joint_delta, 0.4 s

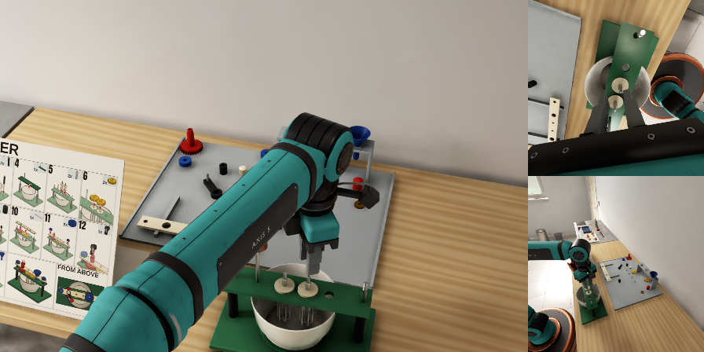R joints 13 -14 105 0 89 -138, 503 -103 1037, 0 0 -100, -82 -57 0, 24. Base. Camera -219 -282 1801, 74 26 -62, 33 -94 0

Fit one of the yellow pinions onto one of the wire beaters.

R414572451480453532532 B500500500
